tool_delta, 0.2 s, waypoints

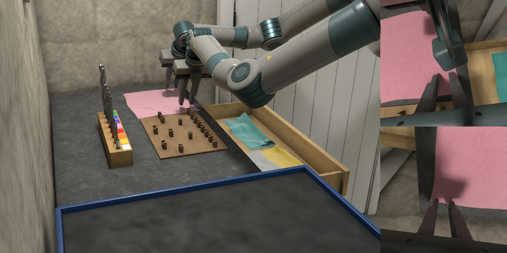R -76 546 1620, -22 85 47, -94 -6 -32, 24. L -18 547 1436, -18 92 35, 95 6 32, 25. Camera 1378, 0 41 91, 100 1 0

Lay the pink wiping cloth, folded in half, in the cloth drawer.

R494536493503515500515 L503466489496492500515
